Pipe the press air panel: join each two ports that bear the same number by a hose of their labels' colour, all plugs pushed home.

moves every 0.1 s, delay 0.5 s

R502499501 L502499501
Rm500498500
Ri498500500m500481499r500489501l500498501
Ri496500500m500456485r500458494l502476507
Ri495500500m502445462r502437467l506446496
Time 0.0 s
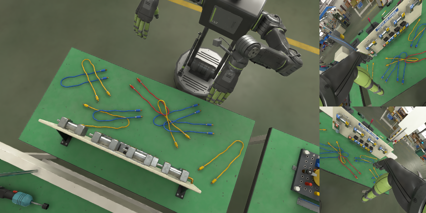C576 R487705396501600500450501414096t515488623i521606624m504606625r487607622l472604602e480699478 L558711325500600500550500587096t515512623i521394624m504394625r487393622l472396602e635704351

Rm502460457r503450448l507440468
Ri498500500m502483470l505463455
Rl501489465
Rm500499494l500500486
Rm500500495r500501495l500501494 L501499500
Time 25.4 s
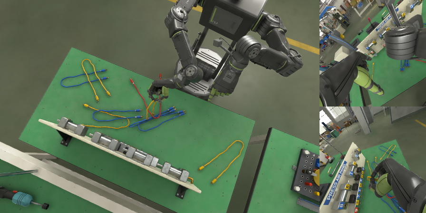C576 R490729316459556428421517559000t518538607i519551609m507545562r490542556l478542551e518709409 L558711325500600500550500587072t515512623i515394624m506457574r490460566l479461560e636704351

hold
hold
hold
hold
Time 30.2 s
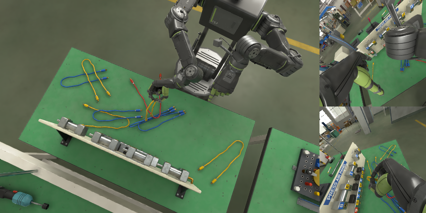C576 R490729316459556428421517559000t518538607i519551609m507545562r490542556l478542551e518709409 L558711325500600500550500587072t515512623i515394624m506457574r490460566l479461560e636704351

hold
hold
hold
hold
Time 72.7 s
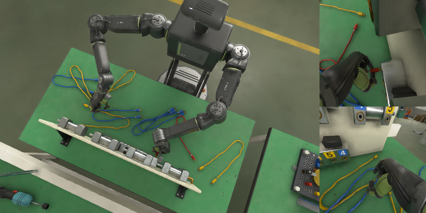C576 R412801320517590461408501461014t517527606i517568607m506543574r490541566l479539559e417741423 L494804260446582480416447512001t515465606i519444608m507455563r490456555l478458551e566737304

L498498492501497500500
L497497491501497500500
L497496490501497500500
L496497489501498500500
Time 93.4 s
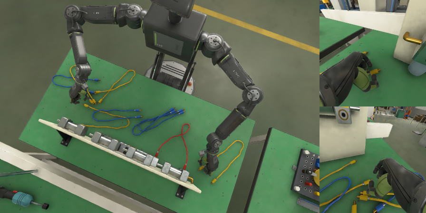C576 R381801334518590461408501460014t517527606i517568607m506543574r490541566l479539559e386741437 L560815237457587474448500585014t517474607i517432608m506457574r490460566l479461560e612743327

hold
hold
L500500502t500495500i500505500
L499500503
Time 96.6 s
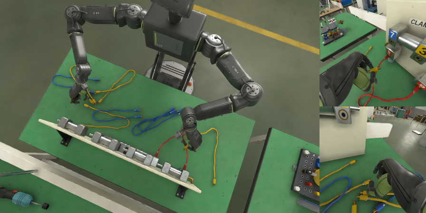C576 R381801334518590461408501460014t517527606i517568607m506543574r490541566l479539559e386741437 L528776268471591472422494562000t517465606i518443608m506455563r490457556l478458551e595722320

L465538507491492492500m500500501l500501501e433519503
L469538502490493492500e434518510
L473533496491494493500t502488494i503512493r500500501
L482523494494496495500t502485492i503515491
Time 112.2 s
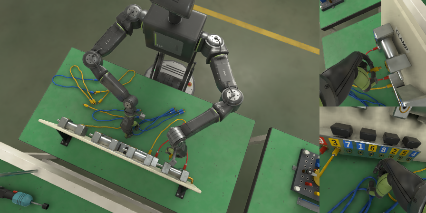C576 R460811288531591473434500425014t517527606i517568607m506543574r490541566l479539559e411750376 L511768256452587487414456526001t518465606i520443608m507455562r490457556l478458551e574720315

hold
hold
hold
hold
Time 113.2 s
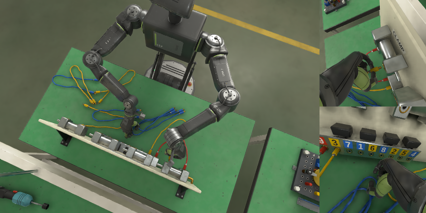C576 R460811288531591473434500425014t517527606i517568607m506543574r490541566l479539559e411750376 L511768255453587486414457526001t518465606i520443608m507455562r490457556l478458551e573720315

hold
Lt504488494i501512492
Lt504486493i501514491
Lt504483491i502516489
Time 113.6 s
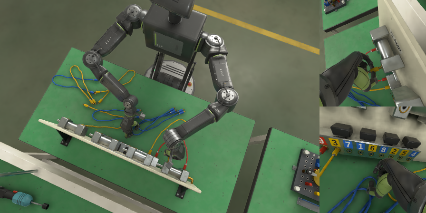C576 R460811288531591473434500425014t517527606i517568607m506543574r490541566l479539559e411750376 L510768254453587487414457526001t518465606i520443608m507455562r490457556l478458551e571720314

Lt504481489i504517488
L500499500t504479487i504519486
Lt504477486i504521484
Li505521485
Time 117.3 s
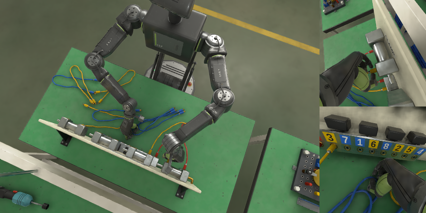C576 R458817286532591473435500424003t518533604i519559605m506544573r490540565l479539559e413753376 L510767251453587487413457526014t516473607i518433607m507456565r490458558l478460552e569720314

L507496517499500499500l500500502
L503499508
L500499503l501500502
hold
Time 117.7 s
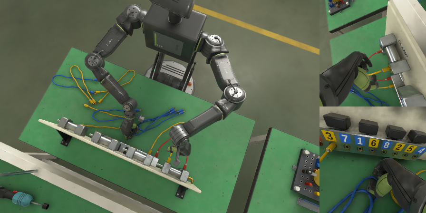C576 R459818286532591473435500424007t518531606i518563607m506544574r490540566l478539560e413753376 L518758262452587487414456525015t517474607i517432608m507456573r490460564l478461556e582715317

hold
R500501502t499505500i500496500
R500503502
R499504501i500496500
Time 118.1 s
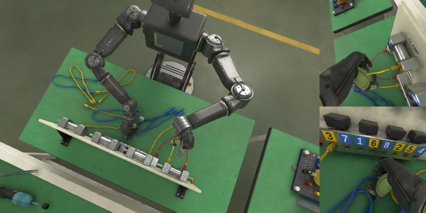C576 R458818286532591473435500424008t518531606i518563607m506544574r490541566l478539560e413753376 L520757266453587486413457525015t517474607i517432608m507456574r490460566l478461558e585715318

Ri500496501
Ri500496501
Rt499501501i500496501
Rt500502501i501496501
Rt500503500i501496500
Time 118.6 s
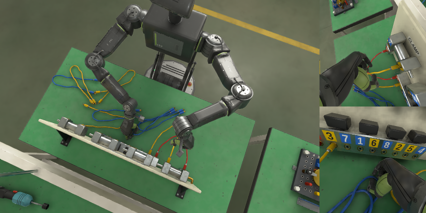C576 R459818286532591472435500424002t518534606i518560607m506544574r490541566l478539560e413754376 L520757266453587486413457525015t517474607i517432608m507456574r490460566l479461559e585715318

Ri501495500
Rt499503500i500495499 L500499501
Rt499499500i499499500
Rt500509495i501491494m500500499r500500499l501500499
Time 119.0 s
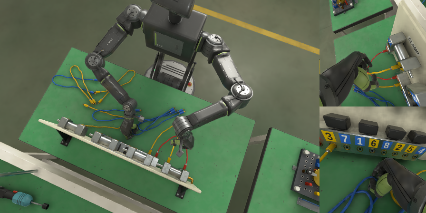C576 R458818286532591472435500424000t518536606i519555608m506544574r490541566l478539560e413754376 L520757266453587486413457525015t517474607i517432608m507456574r490460566l479461559e585715318

R501504503t502518489i504483488m500500497r500500497l501500497
R501498504500500500500t503525483i505478482
R501490505t503524484m500500497r500500497l501500497
R502478507i505479483m500500497r500500497l501500497e495485501
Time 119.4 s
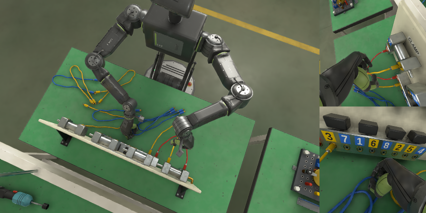C576 R458818286532591472435500424000t518536607i519553608m506544574r490541566l478539560e413754376 L520757266453587486413457525015t517474607i517432608m507456574r490460566l479461559e585715318

R503470512t502520487i504481487m500500497r500500497 Le499497501
R503467517500499500500t502516490i503485490m500500497r500500497l500500498
R504466520500498500500t501512493i502488493m500500497r500500497l500500498
R503468523499496500500m500500497l500500498
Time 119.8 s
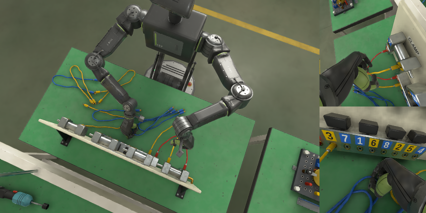C576 R459816286532591472435500424000t518538606i519552607m506544571r490540563l479539557e412753376 L520757266453587486413457525015t517474607i517432608m507456574r490460566l479461559e585715318

R503469524499495500500t501514492i502487492m500500497r500501497l500501498
R503470525500494500500t502516490i503485490m500500497
R503470525499493500500t502518488i503483488m500501498r499501499l500501499
R503469524499492500500m500501498r499501499l500501499
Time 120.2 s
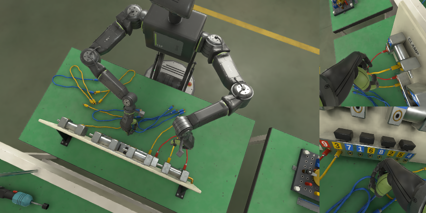C576 R460803293532590472436499423000t518538607i519552608m506544567r491540559l479539554e408744379 L520757266453587486413457525015t517474607i517432608m507456574r490460566l479461559e585714319

R503468523499492500500t502519488
R504467522499491501500t502521486i504481486r500502499l500501500
R504468522499491501500t502519488i504483488l500501500
R505467521499490500500t502516490i503485490
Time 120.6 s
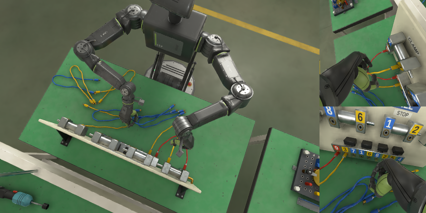C576 R462790303535590473443498418000t518538607i519552608m506544563r490541557l479540551e402738386 L520757266453587486413457525015t517474607i517432608m507456574r490460566l479461559e585714318

R505466520499489500500t501513492i502488492
R504466519499488501500
R504466518499487501500i502488492
R505465517499486500500
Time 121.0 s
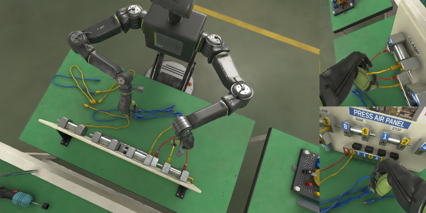C576 R463776312537590476454496412000t518538607i519552608m506545562r490543556l478542551e397730394 L520757266453587486413457525015t517474607i517432608m507456574r490460566l479461559e585714318

R504464515499486500500e497486515
R504463513499486501500
R505462510499486501500t501516490i502486490
R505462507499486501500t502518488i503484488
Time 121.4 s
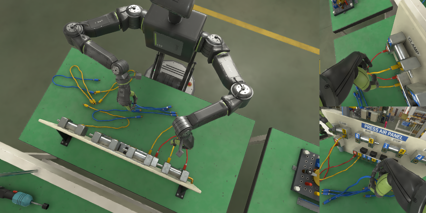C576 R465762320540590482470494405000t518537607i520552608m506545562r490543556l478542551e394724402 L520757266453587486413457525015t517474607i517432608m507456574r490460566l479461559e585714318

R505462505499486501500t502520486i504482486
R506464503499487501500t502522484i504480484
R506468502500488501500t503524482i505478482
R505475501500491501500t504525481i506478481
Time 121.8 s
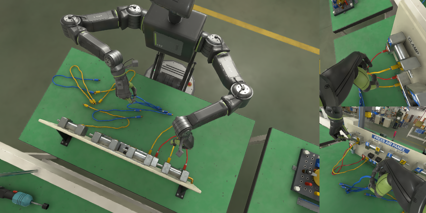C576 R468746326542590489491492401000t518537607i520552608m506545562r490543556l478542551e393719407 L520757266453587486413457525015t517474607i517432608m507456574r490460566l479461559e585714318

R504483501499494501500
R502491501499497500500
hold
hold
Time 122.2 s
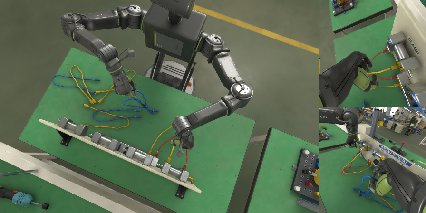C576 R470731328542590497510491401000t518538607i519552608m506545562r490543556l478542551e395715404 L520757266453587486413457525015t517474607i517432608m507456574r490460566l479461559e585714318

hold
hold
hold
R501500501
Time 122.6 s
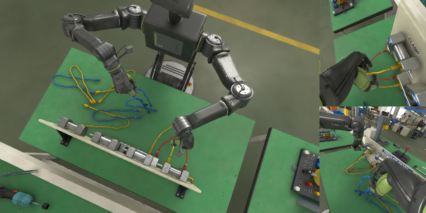C576 R471726328542591498516491402000t518538607i519552608m506545562r490543556l478542551e396714403 L520757266453587486413457525015t517474607i517432608m507456574r490460566l479461559e585714318

hold
hold
hold
hold
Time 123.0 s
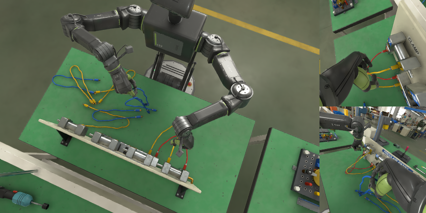C576 R471727328542591498516491402000t518538607i519552608m506545562r490543556l478542551e396714403 L520757266453587486413457525015t517474607i517432608m507456574r490460566l479461559e585714318

hold
hold
hold
hold
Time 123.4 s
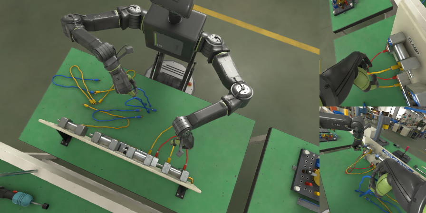C576 R471727327542591498516491402000t518538607i519552608m506545562r490543556l478542551e396714403 L520757266453587486413457525015t517474607i517432608m507456574r490460566l479461559e585714318

hold
hold
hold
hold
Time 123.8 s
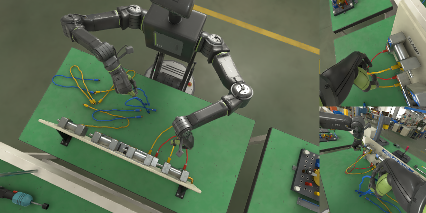C576 R471727327542591498516491402000t518538607i519552608m506545562r490543556l478542551e396714403 L520757266453587486413457525015t517474607i517432608m507456574r490460566l479461559e585714318

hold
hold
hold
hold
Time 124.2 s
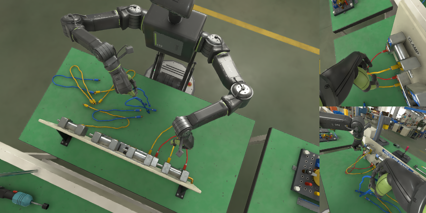C576 R471727327542591498516491402000t518538607i519552608m506545562r490543556l478542551e396714403 L520757266453587486413457525015t517474607i517432608m507456574r490460566l479461559e585714318

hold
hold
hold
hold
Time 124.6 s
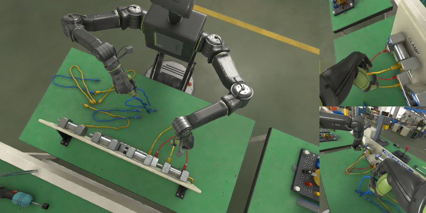C576 R471727327542591498516491402000t518538607i519552608m506545562r490543556l478542551e396714403 L520757266453587486413457525015t517474607i517432608m507456574r490460566l479461559e585714318

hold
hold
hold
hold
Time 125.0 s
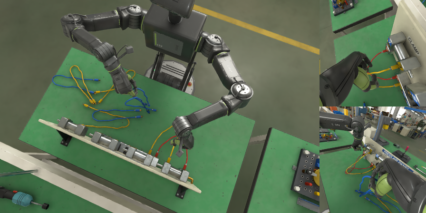C576 R471727327542591498516491402000t518538607i519552608m506545562r490543556l478542551e396714403 L520757266453587486413457525015t517474607i517432608m507456574r490460566l479461559e585714318

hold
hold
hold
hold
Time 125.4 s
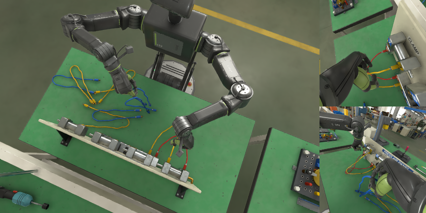C576 R471727327542591498516491402000t518538607i519552608m506545562r490543556l478542551e396714403 L520757266453587486413457525015t517474607i517432608m507456574r490460566l479461559e585714318

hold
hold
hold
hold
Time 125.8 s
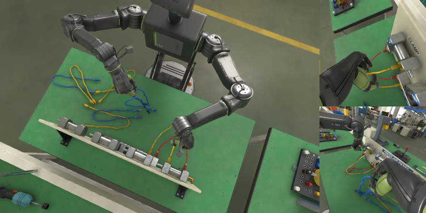C576 R471727327542591498516491402000t518538607i519552608m506545562r490543556l478542551e396714403 L520757266453587486413457525015t517474607i517432608m507456574r490460566l479461559e585714318

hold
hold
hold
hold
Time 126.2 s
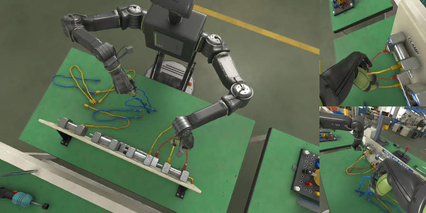C576 R471727327542591498516491402000t518538607i519552608m506545562r490543556l478542551e396714403 L520757266453587486413457525015t517474607i517432608m507456574r490460566l479461559e585714318

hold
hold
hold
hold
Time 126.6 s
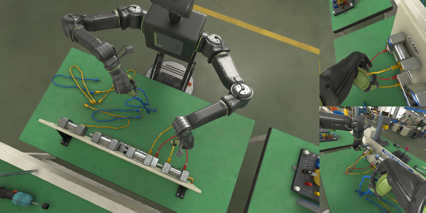C576 R471727327542591498516491402000t518538607i519552608m506545562r490543556l478542551e396714403 L520757266453587486413457525015t517474607i517432608m507456574r490460566l479461559e585714318

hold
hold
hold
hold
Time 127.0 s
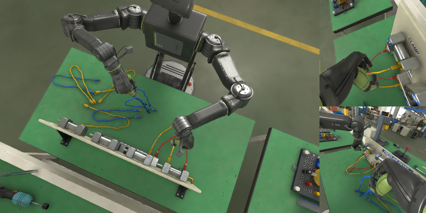C576 R471727327542591498516491402000t518538607i519552608m506545562r490543556l478542551e396714403 L520757266453587486413457525015t517474607i517432608m507456574r490460566l479461559e585714318

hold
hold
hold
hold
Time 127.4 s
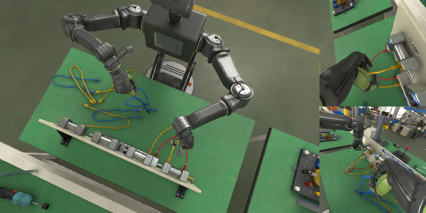C576 R471727327542591498516491402000t518538607i519552608m506545562r490543556l478542551e396714403 L520757266453587486413457525015t517474607i517432608m507456574r490460566l479461559e585714318

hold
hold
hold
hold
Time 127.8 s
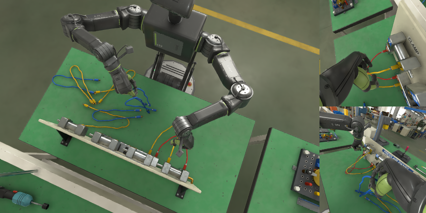C576 R471727327542591498516491402000t518538607i519552608m506545562r490543556l478542551e396714403 L520757266453587486413457525015t517474607i517432608m507456574r490460566l479461559e585714318

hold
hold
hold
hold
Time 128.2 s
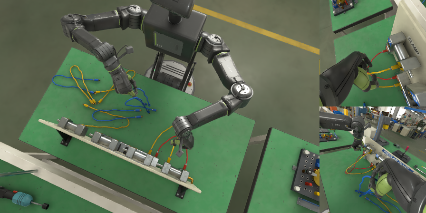C576 R471727327542591498516491402000t518538607i519552608m506545562r490543556l478542551e396714403 L520757266453587486413457525015t517474607i517432608m507456574r490460566l479461559e585714318

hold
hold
R500499504e500497503
R499499509
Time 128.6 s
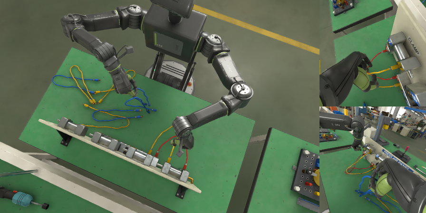C576 R471727327542591498516491402000t518538607i519552608m506545562r490543556l478542551e396714403 L520757266453587486413457525015t517474607i517432608m507456574r490460566l479461559e585714318

R498498517
R496496523
R495493526
R494490527
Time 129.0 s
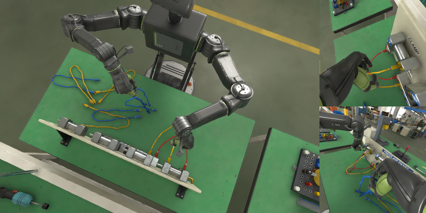C576 R471727328542591498516491402000t518538607i519552608m506545562r490543556l478542551e396714403 L520757266453587486413457525015t517474607i517432608m507456574r490460566l479461559e585714318

R493487526
R493485525
R494481522
R494478519
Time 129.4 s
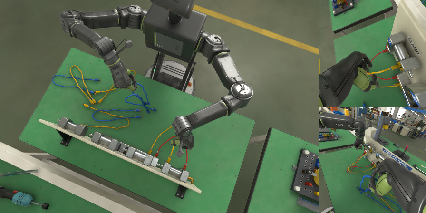C576 R469726336542591498516490402000t518538607i519552608m506545562r490543556l478542551e394714410 L520757266453587486413457525015t517474607i517432608m507456574r490460566l479461559e585714318

R494477515
R495478512e502491506
R497483509
R499488505
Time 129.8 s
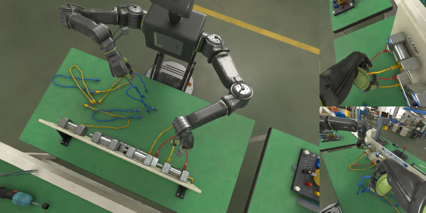C576 R466719347542591498516490402000t518538607i519552608m506545562r490543556l478542551e392714417 L520757266453587486413457525015t517474607i517432608m507456574r490460566l479461559e585714318

R500494503
hold
R500499501
hold
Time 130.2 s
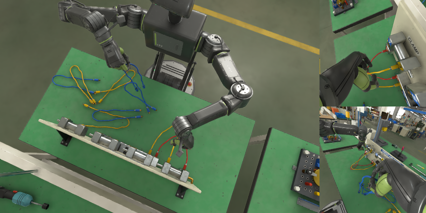C576 R464711352542591498516490402000t518538607i519552608m506545562r490543556l478542551e392711420 L520757266453587486413457525015t517474607i517432608m507456574r490460566l479461559e585714318

hold
R501499501
hold
hold
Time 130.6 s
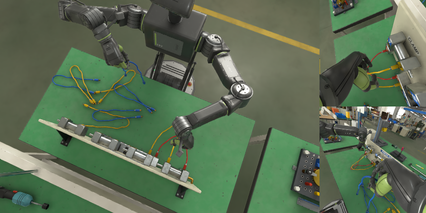C576 R464709352542591498516490402000t518538607i519552608m506545562r490543556l478542551e392710420 L520757266453587486413457525015t517474607i517432608m507456574r490460566l479461559e585714318

hold
hold
hold
hold
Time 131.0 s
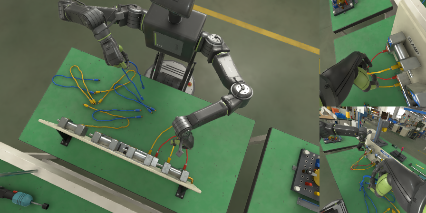C576 R464709352542591498516490402000t518538607i519552608m506545562r490543556l478542551e392710420 L520757266453587486413457525015t517474607i517432608m507456574r490460566l479461559e585714318

hold
hold
hold
hold
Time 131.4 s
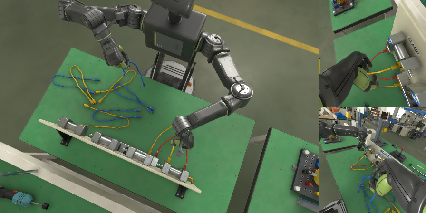C576 R464709352542591498516490402000t518538607i519552608m506545562r490543556l478542551e392710420 L520757266453587486413457525015t517474607i517432608m507456574r490460566l479461559e585714318

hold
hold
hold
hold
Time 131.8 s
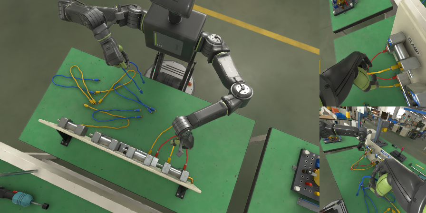C576 R464709352542591498516490402000t518538607i519552608m506545562r490543556l478542551e392710420 L520757266453587486413457525015t517474607i517432608m507456574r490460566l479461559e585714318

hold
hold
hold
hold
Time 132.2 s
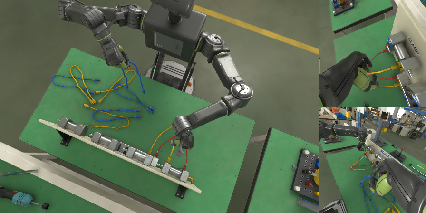C576 R464709352542591498516490402000t518538607i519552608m506545562r490543556l478542551e392710420 L520757266453587486413457525015t517474607i517432608m507456574r490460566l479461559e585714318

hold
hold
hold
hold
